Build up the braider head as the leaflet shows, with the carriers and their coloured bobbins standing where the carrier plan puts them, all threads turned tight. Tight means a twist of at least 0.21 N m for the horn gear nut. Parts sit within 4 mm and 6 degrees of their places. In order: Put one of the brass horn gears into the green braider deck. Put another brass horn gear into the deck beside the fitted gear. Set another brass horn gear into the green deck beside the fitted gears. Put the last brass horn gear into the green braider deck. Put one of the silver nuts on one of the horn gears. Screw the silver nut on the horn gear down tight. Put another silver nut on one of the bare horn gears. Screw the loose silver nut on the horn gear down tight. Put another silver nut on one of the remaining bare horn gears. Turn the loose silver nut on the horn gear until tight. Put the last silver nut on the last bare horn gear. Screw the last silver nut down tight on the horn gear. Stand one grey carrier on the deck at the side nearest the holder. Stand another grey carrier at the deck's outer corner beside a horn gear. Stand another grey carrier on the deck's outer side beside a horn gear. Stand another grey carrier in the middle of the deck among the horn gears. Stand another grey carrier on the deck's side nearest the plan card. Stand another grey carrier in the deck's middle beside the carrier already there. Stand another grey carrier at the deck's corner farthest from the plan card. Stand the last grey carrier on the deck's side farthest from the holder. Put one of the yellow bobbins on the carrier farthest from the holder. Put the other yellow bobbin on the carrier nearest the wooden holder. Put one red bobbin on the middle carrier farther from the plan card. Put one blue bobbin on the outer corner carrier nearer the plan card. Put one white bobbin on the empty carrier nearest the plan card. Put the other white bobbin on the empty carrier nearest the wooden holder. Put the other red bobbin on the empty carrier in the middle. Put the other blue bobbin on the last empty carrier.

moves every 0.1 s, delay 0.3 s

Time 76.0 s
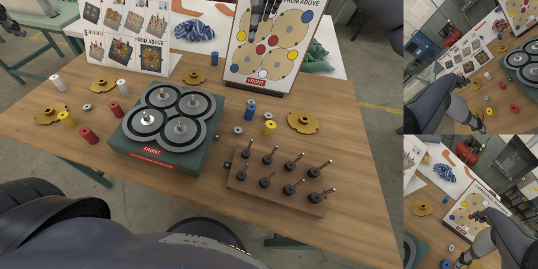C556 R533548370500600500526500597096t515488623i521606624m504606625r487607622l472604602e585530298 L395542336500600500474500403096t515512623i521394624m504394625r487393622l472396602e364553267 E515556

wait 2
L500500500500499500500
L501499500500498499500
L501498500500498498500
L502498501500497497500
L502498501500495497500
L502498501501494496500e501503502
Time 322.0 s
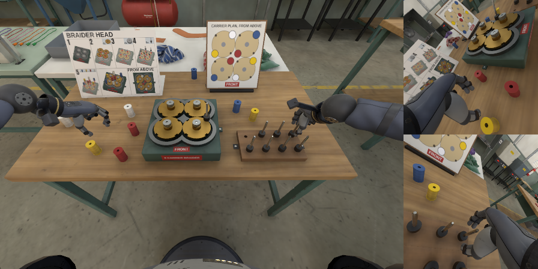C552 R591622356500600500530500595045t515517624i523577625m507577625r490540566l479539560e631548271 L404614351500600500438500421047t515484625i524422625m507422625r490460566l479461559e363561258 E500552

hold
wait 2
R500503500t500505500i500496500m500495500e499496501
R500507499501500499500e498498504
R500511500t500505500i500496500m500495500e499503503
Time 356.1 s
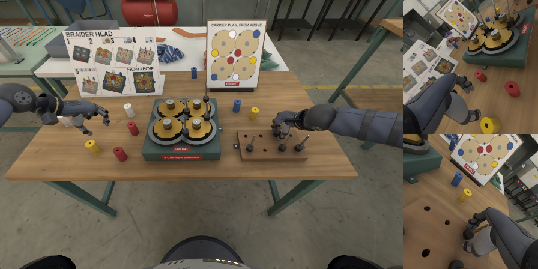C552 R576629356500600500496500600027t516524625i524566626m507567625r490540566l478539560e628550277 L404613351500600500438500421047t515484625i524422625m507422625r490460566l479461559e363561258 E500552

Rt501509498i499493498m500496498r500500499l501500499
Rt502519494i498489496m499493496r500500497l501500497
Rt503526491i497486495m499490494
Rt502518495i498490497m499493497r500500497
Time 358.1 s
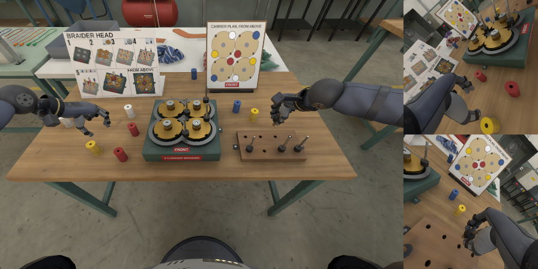C552 R568608359500600500497500600017t514529624i524561626m506563625r490542556l478541551e626543280 L404615351500600500438500421047t515484625i524422625m507422625r490460566l479461559e363561258 E500552

R461478514
R457488516
R453495518e463490532
R451498519
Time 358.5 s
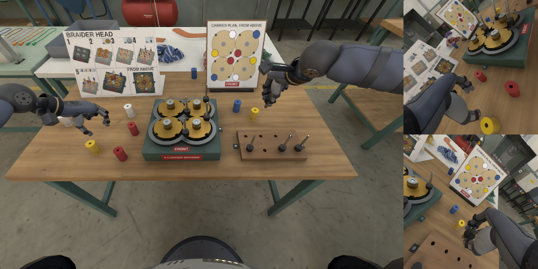C552 R555590364500600500497500600017t514529624i524561626m506563625r490543556l478542551e618533288 L404614351500600500438500421047t515484625i524422625m507422625r490460566l479461559e363561258 E500552

R451499518
R451500518
R451500518e454498523
R451500518
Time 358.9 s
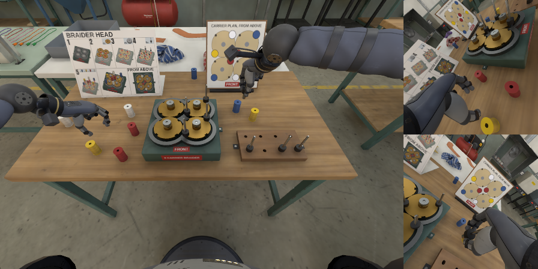C552 R532587373500600500497500600017t514529624i524561626m506563625r490543556l478542551e598529305 L404614351500600500438500421047t515484625i524422625m507422625r490460566l479461559e363561258 E500552

R451501518
R452504517
R455511516
R458519516e453515509
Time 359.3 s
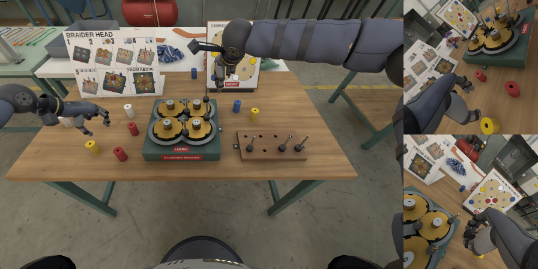C552 R512588380500600500497501600017t514529624i524561626m506563625r490543556l478542551e582529313 L404614351500600500438500421047t515484625i524422625m507422625r490460566l479461559e363561258 E500552

R461526515e454518506
R464530514
R471530512e464531501
R478525509e473532499
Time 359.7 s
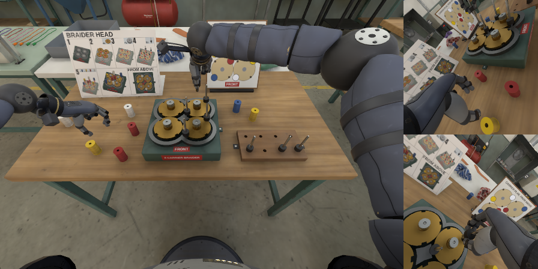C552 R492593388500600499497501600017t514529624i524561626m506563625r490543556l478542551e560535318 L404614351500600500438500421047t515484625i524422625m507422625r490460566l479461559e363561258 E500552

R487518506e483523498
R494510503e491512499
Re497505501
hold
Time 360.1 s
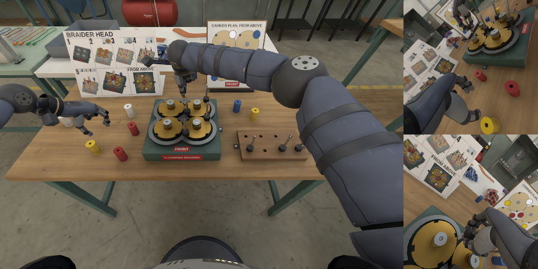C552 R478606393500600499496501600017t514529624i524561626m506563625r490543556l478542551e542549319 L404614351500600500438500421047t515484625i524422625m507422625r490460566l479461559e364561258 E500552

R501500500
hold
hold
hold
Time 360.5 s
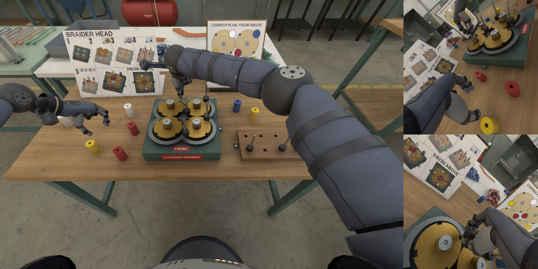C552 R477607394500600500497500600017t514529624i524561626m506563625r490543556l478542551e541550319 L404613351500600500438500421047t515484625i524422625m507422625r490460566l479461559e363561258 E500552

hold
R500500501499500500500
R500501502497500500500e496508499 Le501500500
R500502501496500501500e495510499
R500504500 Le500497501
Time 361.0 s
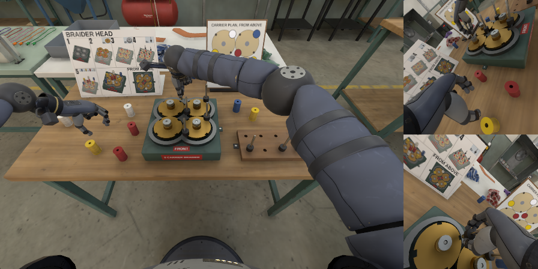C552 R477607394500600500497500600017t514529624i524561626m506563625r490543556l478542551e541550319 L404613351500600500438500421047t515484625i524422625m507422625r490460566l479461559e363561258 E500552

R500505500499500500500
R499504499
R498504498
R499505499
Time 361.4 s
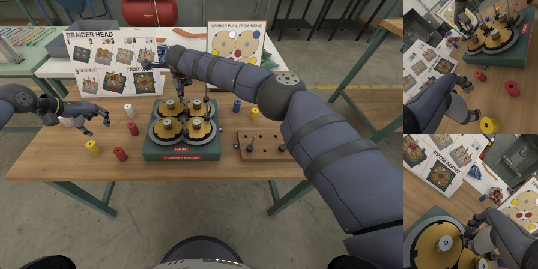C552 R477610394499600496497504600017t514529624i524561626m506563625r490543556l478542551e539553318 L404614351500600500438500421047t515484625i524422625m507422625r490460566l479461559e363561258 E500552

R500506499
R500508499
R500510500
R500508500
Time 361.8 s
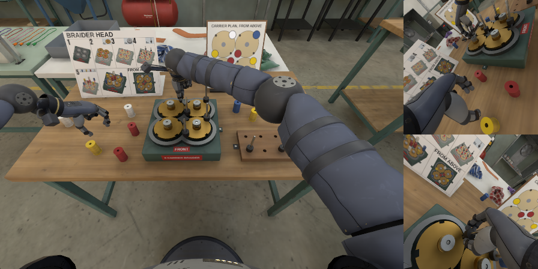C552 R476612394500600495497505600017t514529624i524561626m506563625r490543556l478542551e539555318 L404614351500600500438500421047t515484625i524422625m507422625r490460566l479461559e364561258 E500552

R500505500
hold
hold
hold
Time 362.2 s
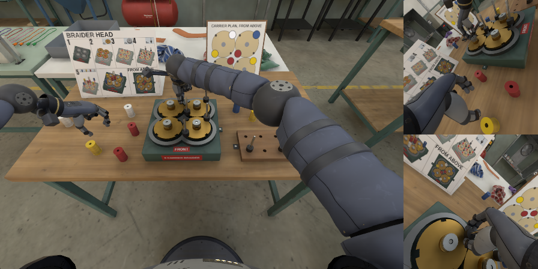C552 R476616394500600495496505600017t514529624i524561626m506563625r490543556l478542551e538557318 L404614351500600500438500421047t515484625i524422625m507422625r490460566l479461559e363561258 E500552

hold
hold
R500499499
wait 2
R500500500t502518495i498489497m500492497 L506498499500499500500
Rt500506499i499496499m500497499 L513495499500498500500t500494499i500502500m500502500
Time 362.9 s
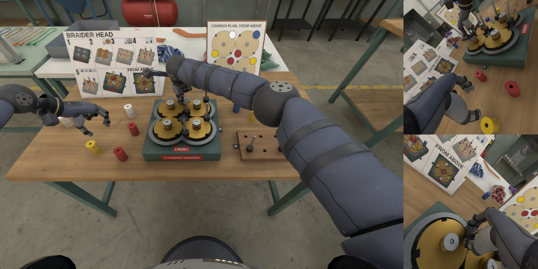C552 R476616393500600495497505600017t514529624i524561626m506563625r490543556l478542551e538557318 L404614351500600500438500421047t515484625i524422625m507422625r490460566l479461559e363561258 E500552

Rt500499500i500501500m500501500 L523490498500497500500t500499500
Rt500498500i500502500m500502500 L533486497500495500500t500492499i500503500m500503500r500500499
R500497499t500497500i500503500m500503500 L542483496500494500500t500502500i500500501m500500501r499500500
R500492499t500496500i500504500m500504500 L548481496500493500500i500499500r500500501
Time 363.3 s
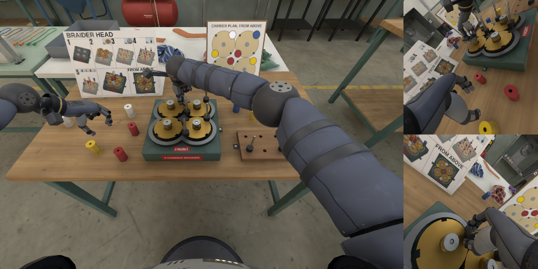C552 R476616394500600495497505600019t514528624i524561626m506563625r490543556l478542551e538557318 L408613351500600500440500420044t515482624i524423625m507423625r490460566l479461559e364561259 E500552

R501482500t501489500i500514499m500512500r500498503l500498504 L549480496500493500500i500499500m500499500r500500501
R501471500t501492500i500512499m500510500r500497504l500499503 L550480496500493500500
R502461499500499500500r500499505l501498506 L550480496500493500500e515503533
R505457497500498500500r500499503 L550480495500493499500e518502535
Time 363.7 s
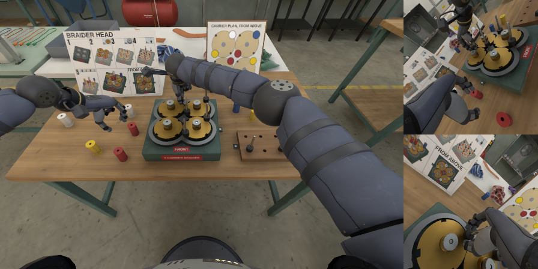C552 R476614393500600495497505600027t514524624i524565626m506567625r490543556l478542551e538557318 L426605349500600500448500415043t515482624i524424626m507424626r490460566l479461559e365562264 E500552

R514461493500496500500l500500503 L550482495499492499500
R524470488500493500500r500500502l500500502 L550484496499492500500
R535480482500490500500r500500502l500500502e554486502 L552488496500493501500
R542488478499487500500 L553492496500493500500
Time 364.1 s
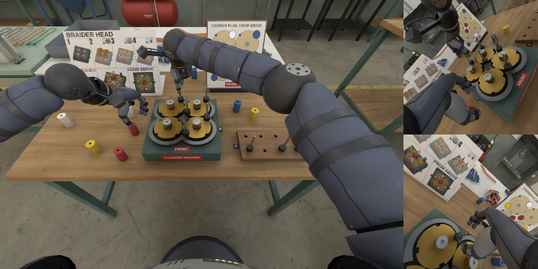C552 R477597392500600496494504600044t515517624i524576625m506576625r490541561l479539557e542549319 L448596347501600500457500410044t515483624i524424625m507424625r490460566l479461559e372564277 E500552

R546493476499486500500r500500502 L553496495500493500500
R547496475500486500500r500500502 L552499495500493500500
R547498474500485500500r500500502 L552503495500493500500
R547500474500485500500e556503479 L552507495500493500500e550502528
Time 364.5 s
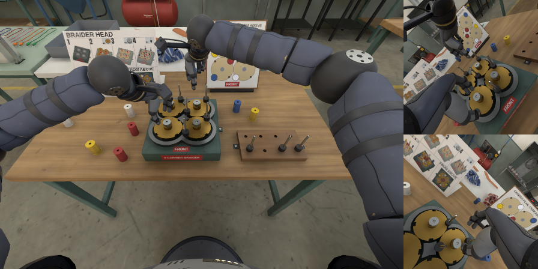C552 R495588383501600496476504597044t515517624i524576625m506576625r490540564l478539559e570543318 L474592345500600500469500405044t515483624i524424625m507424625r490460566l479461559e391567300 E500552

R547501474499486500500e553503474 L552511495500493500500e550503523
R547501474499486500500e550505472 L551514495500493500500e552505519
R547501474499485500500e546505469 L550516495500493500500
R547501475500485501500 L550516496501493500500
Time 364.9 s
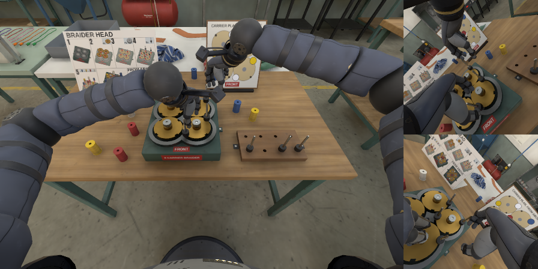C552 R514588373501600498458502591044t515517624i524576625m506576625r490540566l478539559e590544312 L494594343500600499479500402044t515483624i524424625m507424625r490460566l479461559e408568310 E500552

R547500475500485501500 L550516496501493500500
R547501474499486500500 L550516495500493500500
R547500475500486500500 L549517495500493500500e550496500
R547501475500485500500 L546517495500493500500e547483500
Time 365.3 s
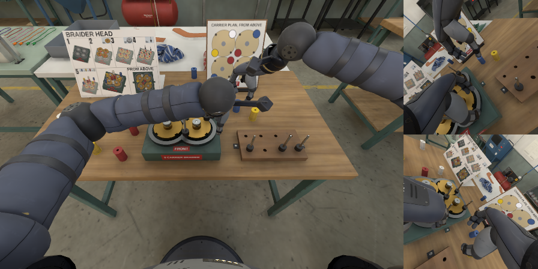C552 R534587362501600499439502579044t515517624i524576625m506576625r490540566l478539559e611546298 L516600341500600500489500401044t515483624i524424625m507424625r490460566l479461559e431570317 E500552

R546501475500485500500 L539517496501494500500e539480499
R545503476499486501500 L530518497501496499500e529489497
R539510479499486501500 L517520499500498499500
R532520482500486500500 L507522500
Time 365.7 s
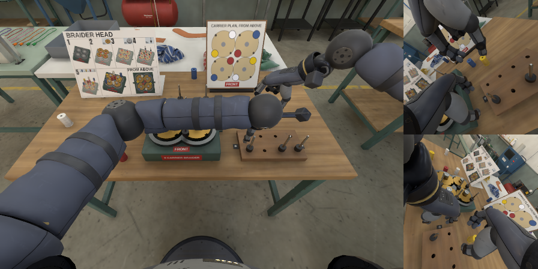C552 R557588349501600500421501562044t515517624i524576625m506576625r490540566l478539559e628549276 L539609339499600500501500400044t515483624i524424625m507424625r490460566l479461559e458567317 E500552

R524532488500486500500 L502521500
R517541492499486500500 L500517500
R512543494499489500500 L499513500
R508540496500492500500 L499508500
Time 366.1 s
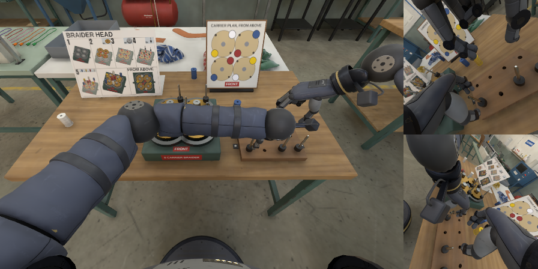C552 R571594342501600501411500546044t515517624i524576625m506576625r490540566l478539559e632551266 L544617339500600500503500400044t515483624i524424625m507424625r490460566l479461559e463568316 E500552

R504533498500495500500
R501527498500497500500e499503502
R500522499 L500500500
R500518500 L500500500500499500500
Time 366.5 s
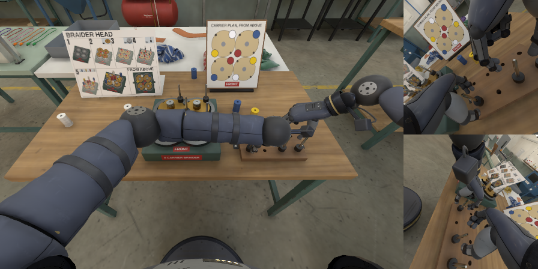C552 R576612339500600500405500532044t515517624i524576625m506576625r490540566l478539559e633555264 L544622339500600500503500400044t515483624i524424625m507424625r490460566l479461559e463571315 E500552

R500513500
R500507500
R500503500
hold
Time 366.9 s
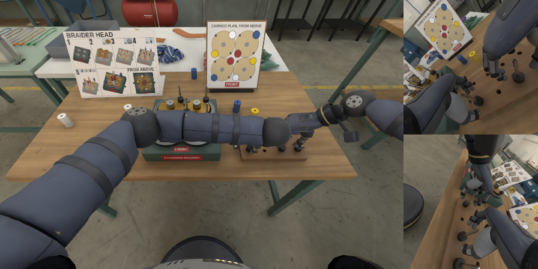C552 R576621339500600500405500530044t515517624i524576625m506576625r490540566l478539559e632558265 L544623339500600500504500400044t515483624i524424625m507424625r490460566l479461559e464572314 E500552

hold
L500503500t500496500i500504500m500504500
L501507500t500495500i500505500m500505500
L501512499i500505500m500505500
L500515500t500496500i500505500m500505500
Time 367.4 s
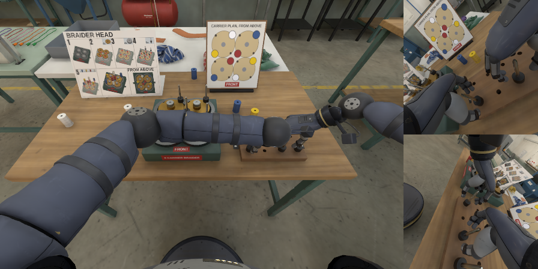C552 R576623339500600500405500530044t515517624i524576625m506576625r490540566l478539559e632558265 L544623339500600500504500400044t515483624i524424625m507424625r490460566l479461559e464572314 E500552

L499514500t500497500i500505500m500505500
L500510500t500497500i500505500m500505500
L500505500t500497500i500505500m500505500
Lt500496500i500505500m500505500
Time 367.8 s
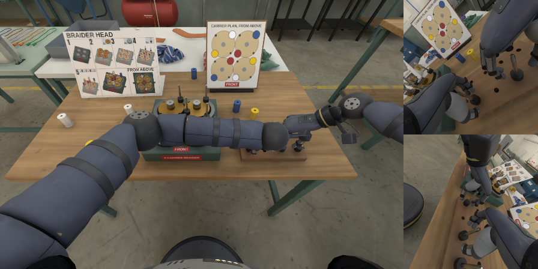C552 R576623339500600500405500530044t515517624i524576625m506576625r490540566l478539559e632558265 L544627339500600500504500400034t515478624i524429625m507429625r490460566l479461559e464574314 E500552

Li500505500m500505500
Lt499496500i500505500m500505500
Lt499499500i499500500m499500500
Lt500492498i499505498m499504498r500500499l500500499
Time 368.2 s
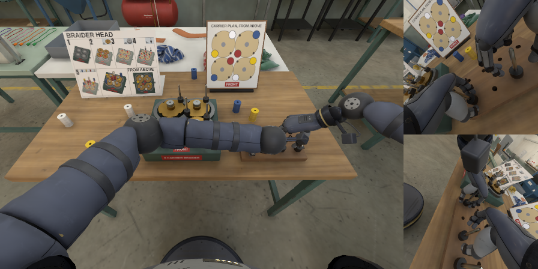C552 R576623339500600500405500530044t515517624i524576625m506576625r490540566l478539559e632558265 L545630339500600500504500400024t516474624i524435625m507435625r490460566l479461559e464576313 E500552

Lt502483495i498509497m499508496r500500497l500500497
Lt503476492i498513496m500512495
Lr500500497
Li498513495m500512495r500500497l501499498
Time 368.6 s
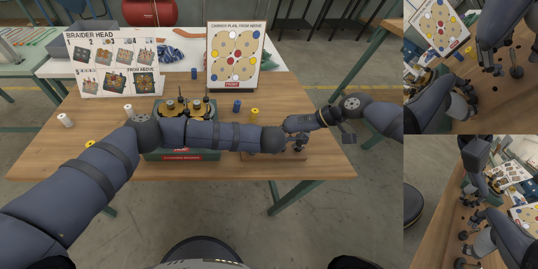C552 R576623339500600500405500530044t515517624i524576625m506576625r490540566l478539559e632558265 L545630339500600500504500400021t515473624i524437626m506437626r490460566l479461559e464576313 E500552

Ll501499498
Lt502478492r500500497l501499498
L500496500i498513496r500500497l500500498
L500492500
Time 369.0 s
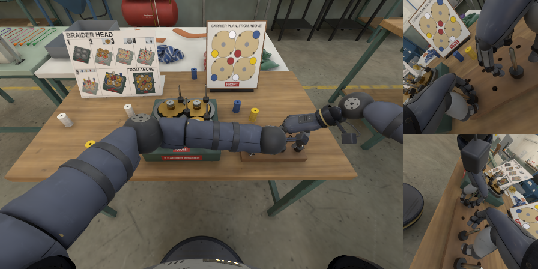C552 R576623339500600500405500530044t515517624i524576625m506576625r490540566l478539559e632558265 L545630339500600500504500400018t516471624i524438625m506438625r490460562l479460556e464576313 E500552

L499485500r500499497l500500498
L499477500
L500467499
L500459499500499500500r499499499l500499499
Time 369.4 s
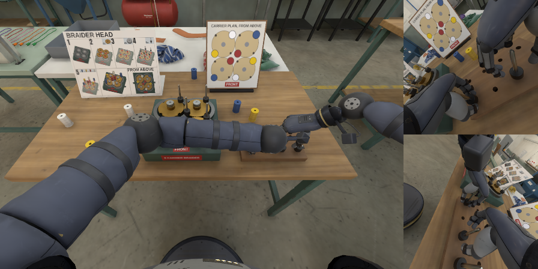C552 R576623339500600500405500530044t515517624i524576625m506576625r490540566l478539559e632558265 L545629339500600500504500400018t516471624i524438625m506438625r490460559l479460554e464575313 E500552

L500451500e503463508
L499448500500498501500e503447508
L496449501500497501500r500499499l500499499e501448505
Re500498501 L492454503500498500500e494452503
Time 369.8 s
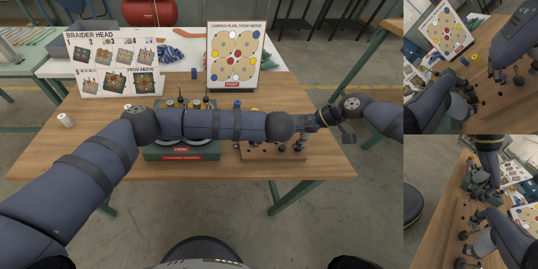C552 R576623339500600500405500530044t515517624i524576625m506576625r490540566l478539559e632558265 L544615339501600500504500400018t516471624i524438625m506438625r490459557l479459552e464570315 E500552

R499501499 L481465508500498500500e482460503
L469476513500498500500e470470504
L459487517500498500500e460483505
L452496520499498500500e454492504
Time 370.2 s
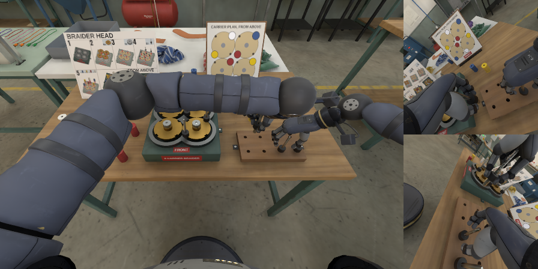C552 R576623339500600500405500530044t515517624i524576625m506576625r490540566l478539559e632558266 L543594339500600500507500400018t516471624i524438625m506438625r490458556l478458551e463548318 E500552

L448500521499497500500
L448500521
L449500521500498500500
L449500521500498500500e454500493
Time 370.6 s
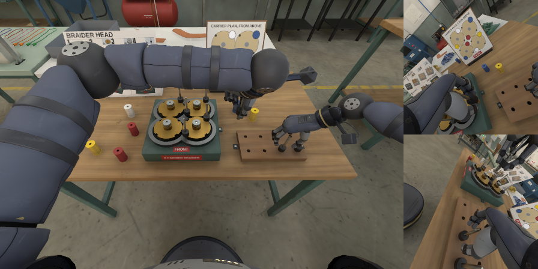C552 R576623339500600500405500530044t515517624i524576625m506576625r490540566l478539559e632557265 L526587346500600500511500401018t516471624i524438625m506438625r490458556l478458551e447539319 E500552

L449499521500498501500
L450499520500497501500
L453503519500497500500e463510489
L458509517500498500500
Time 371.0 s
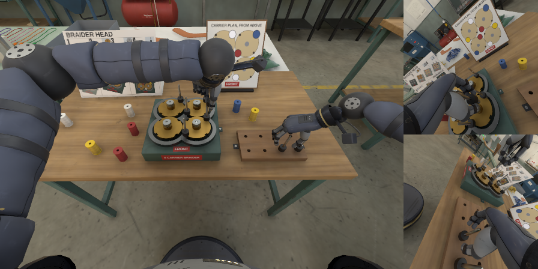C552 R576622339500600500405500530044t515517624i524576625m506576625r490540566l478539559e632557265 L503587356501600500514500401018t516471624i524438625m506438625r490458556l478458551e426539318 E500552

R500500500 L468520513500498500500
L479531508500498500500
L490536504500498501500
L498534501
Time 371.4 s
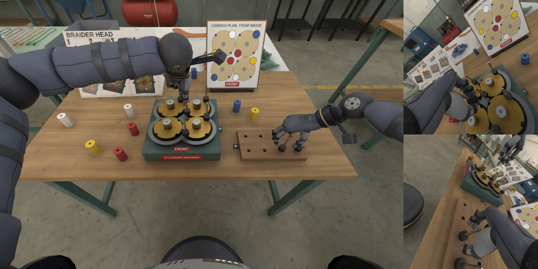C552 R576622339500600500405500530044t515517624i524576625m506576625r490540566l478539559e632557265 L483589364500600500518500402018t516471624i524438625m506438625r490458556l478458551e410543313 E500552

L500524500501499500500
L500514500
hold
L500501499
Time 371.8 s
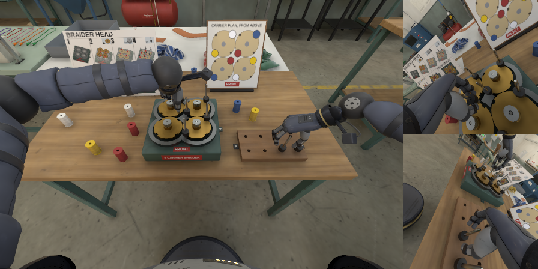C552 R576622339500600500405500530044t515517624i524576625m506576625r490540566l478539559e632557265 L477604367500600500520500402018t516471624i524438626m506438625r490458556l478458551e407551312 E500552

hold
hold
hold
L500500500499500499500
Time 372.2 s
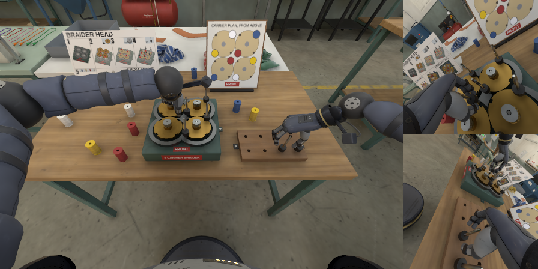C552 R576622339500600500405500530044t515517624i524576625m506576625r490540566l478539559e632557265 L477607367500600500521500402018t516471624i524438626m506438625r490458556l478458551e407553312 E500552

L501501499498500499500e502497501
L501503499498500499500
L501504499
L500505499499500500500
L499505498
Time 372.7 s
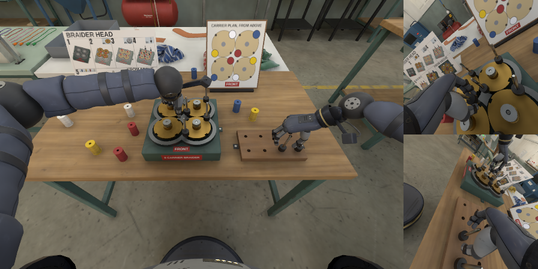C552 R576622339500600500405500530044t515517624i524576625m506576625r490540566l478539559e632557265 L477608367501600499521499402018t516471624i524438626m506438625r490458556l478458551e407553312 E500552

L498505498
L498505498
L499506499
L499508500
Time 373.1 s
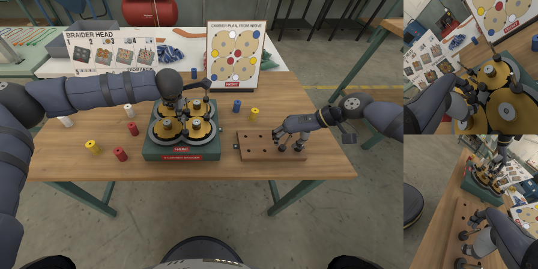C552 R576623339500600500405500530044t515517624i524576625m506576625r490540566l478539559e632557265 L477610366501600497520497402018t516471624i524438626m506438625r490458556l478458551e407554312 E500552

L500510500
L500508500
L500505500
Lt501478493r500499500
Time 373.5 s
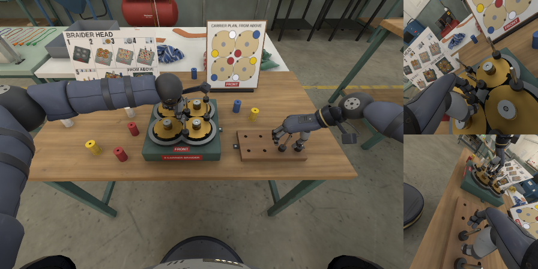C552 R576623339500600500405500530044t515517624i524576625m506576625r490540566l478539559e632557265 L477613366501600497521497402018t516471624i524438626m506438625r490458556l478458551e406555312 E500552

L500501499
hold
hold
R500503500t500505500i500495500m501495500 Lt501488497i499506498m500506498
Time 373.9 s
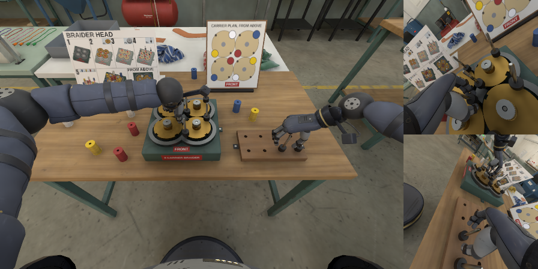C552 R576623339500600500405500530044t515517624i524576625m506576625r490540566l478539559e632557265 L477616366501600497521497402018t515471624i524438625m506438625r490458556l478458551e406557312 E500552

R500507499 Lt501500500i500499500m500500501
R500512499t500505500m500495500 Lt500501500i500498500m500498500
R500515500t500504500i500496500m500495500 Lt500502500i500497500m500497500
R500514500t500504500i500496500m500495500 L500498500t500503500i500496500m500496500
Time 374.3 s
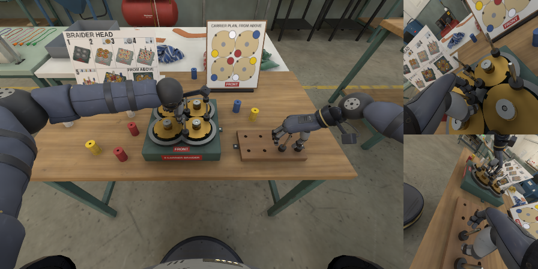C552 R576624339500600500405500530040t515519624i524574625m506574625r490540566l478539559e632558266 L477616366501600498521497402019t515472624i524438625m507438625r490457556l478458551e406557312 E500552

R500510500t500504500i500496500m500495500 L499492501t500507500i500491500m500490501r500501502l500501501
R500505500t500505500i500496500m500495500 L499480501t500510500i500488500m500487500r500500504l501502505
Rt500505500i500496500m500495500 L500470500t500507500i500491500m500490500r500501504l500501503e498484500
Rt500505500i500496500m500495500 L498462499r500503504l501502505e497478500
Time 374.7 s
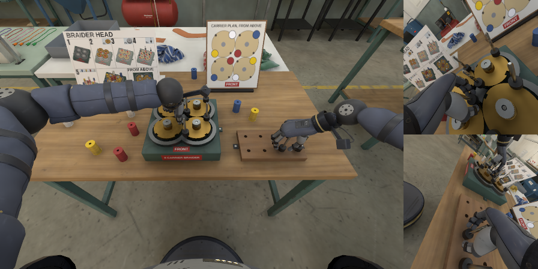C552 R576629339500600500405500530030t515524625i524570625m506568625r490540566l478539559e632559266 L477616366501600497521497402024t515475624i524435626m506436625r490457556l478458551e406557312 E500552

Rt500500499i500496500m500499500 L493460498r500503504l500500503e494478497
Ri500498500 L483468497r500502504
Rt501510497i499497499m500495498 L473481495r500500502l500500502
Rt501519495i499493498m499490496r500500497l501500497 L461497493r500500502
